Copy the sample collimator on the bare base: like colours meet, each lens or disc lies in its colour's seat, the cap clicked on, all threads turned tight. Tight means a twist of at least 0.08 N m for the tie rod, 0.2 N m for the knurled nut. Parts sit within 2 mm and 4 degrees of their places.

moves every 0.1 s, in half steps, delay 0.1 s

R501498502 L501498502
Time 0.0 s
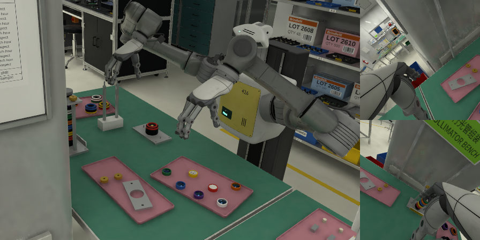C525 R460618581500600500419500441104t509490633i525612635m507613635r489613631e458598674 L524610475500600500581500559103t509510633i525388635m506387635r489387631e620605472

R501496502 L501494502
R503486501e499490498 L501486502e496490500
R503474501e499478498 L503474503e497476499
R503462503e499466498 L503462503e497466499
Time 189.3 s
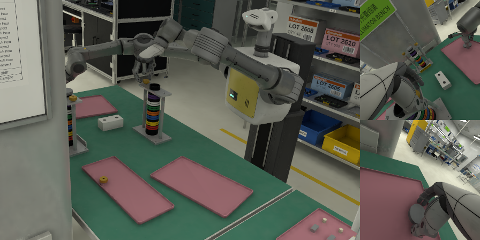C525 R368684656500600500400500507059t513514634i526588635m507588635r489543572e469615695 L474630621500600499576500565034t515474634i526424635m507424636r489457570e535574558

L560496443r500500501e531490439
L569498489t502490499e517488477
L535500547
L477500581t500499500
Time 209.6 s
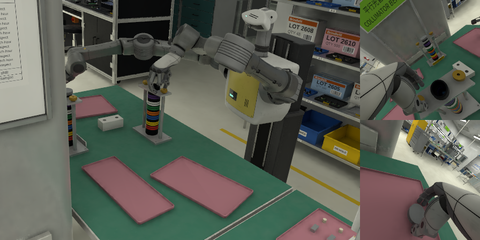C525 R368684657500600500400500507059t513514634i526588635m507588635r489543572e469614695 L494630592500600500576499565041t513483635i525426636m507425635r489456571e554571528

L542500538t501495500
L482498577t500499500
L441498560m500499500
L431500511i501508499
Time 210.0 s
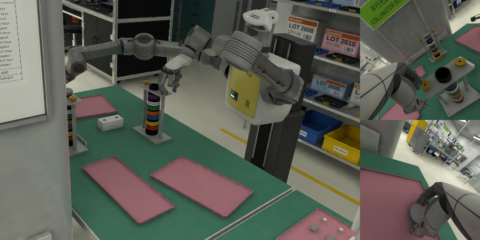C525 R369683656500600500400500507059t513514634i526588635m507589635r489543572e469615695 L501630595499600500575501566036t515473634i525417636m507425635r489456571e554568530

L466500461m501506499
L520500428m500501500
L560498443
L575498483
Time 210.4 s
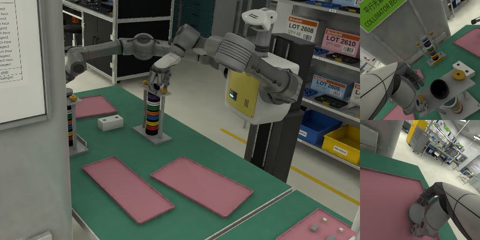C525 R368684657500600500400500507059t513514634i526588635m507588635r489543572e469614695 L494630592500600500576500565041t513482635i526425635m507425635r489456571e554571528

L541500536e491482522
L483500575
L441498560
L432500513
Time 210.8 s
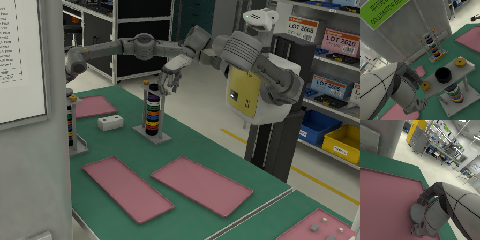C525 R369683656500600500400500507059t513514634i526588635m507589635r489543572e469615695 L501630595499600500575501566036t515474634i525418636m507425636r489456571e554568530

L466500459m501506498
L520498427m500502499
L562498443
L575498483t502490499m500499500
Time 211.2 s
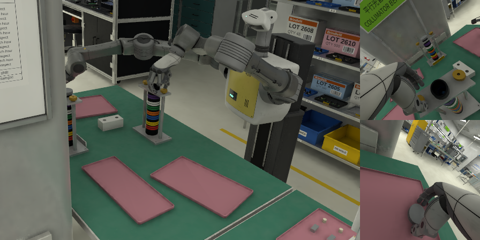C525 R368684657500600500400500507059t513514634i526588635m507588635r489543572e469614695 L494630592500600500576500565041t513483635i526425635m507425635r489456571e554571528

L542500538
L483500575t500499500e451488563
L441500560
L432498513
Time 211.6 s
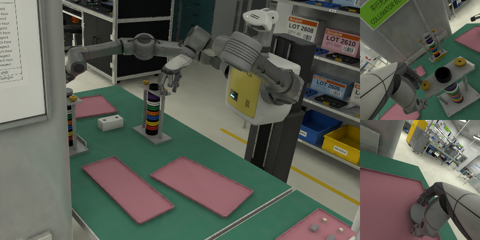C525 R369683656500600500400500507059t513514634i526588635m507589635r489543572e469615695 L501630595499600500575501566036t515473634i525417636m507424635r489456571e554569530

L466498459m500506499
L520498427m500502500
L562500443
L575498483t502491499
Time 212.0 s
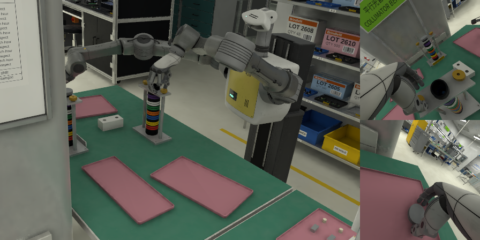C525 R368684657500600500400500507059t513514634i526588635m507589635r489543572e469614695 L494630592500600500576500565041t513482635i526425635m507425635r489456571e554571528

L541500536
L483498575t500499500m500499500
L441498560e449502557
L432500513i500508499e474512521
